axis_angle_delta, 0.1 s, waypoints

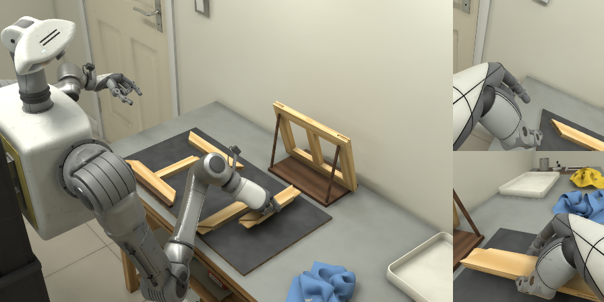R 595 -216 56, 62 5 -78, 8 -100 0, 21, tips 14 24 134, 16 74 135, 7 48 68, -11 45 61. L 523 420 180, 44 -70 -57, -85 -53 0, 32, tips 13 -18 134, 16 -84 135, 7 -47 80, -11 -43 71. Base. Camera -292 -1088 1089, 53 64 -56, 77 -63 0

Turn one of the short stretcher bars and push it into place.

right position: -0.5 2.1 0.6; rotation: 0.01 -0.01 1.00 16.9; gripper: 0.6; thumb: 0.2 2.6 -0.7; index: 0.4 -2.6 -0.8; middle: 0.0 -0.1 0.1; ring: 0.0 0.2 -0.1
left position: 0.0 -0.1 -0.1; rotation: -0.04 -0.80 -0.59 0.3; gripper: 3.3; thumb: 0.0 0.1 0.0; index: -0.1 0.0 0.0; middle: 0.0 0.0 0.0; ring: 0.0 -0.1 0.0
base: 0.0 -0.1 -0.1
